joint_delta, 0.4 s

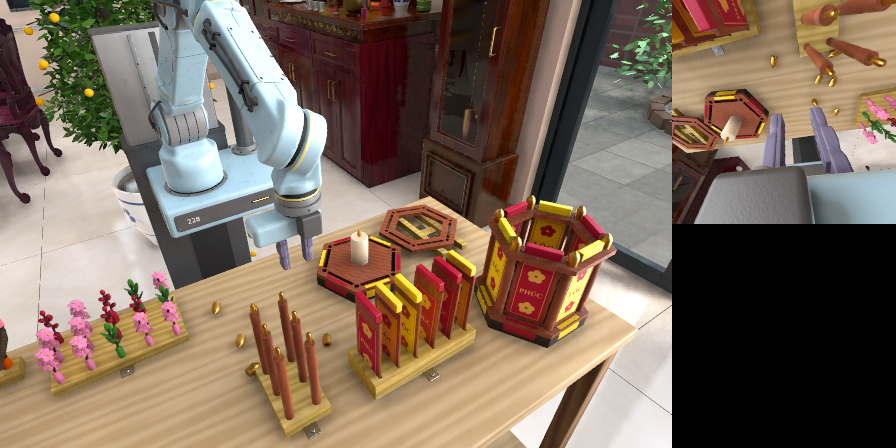R joints -4 40 1 85 -18 65 -12, 636 51 216, 0 0 -100, 0 -100 0, 27. Torso joints 524. Camera 1103 -141 615, -72 39 -57, 50 87 -4

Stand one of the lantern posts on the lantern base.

R541538498442494522450500
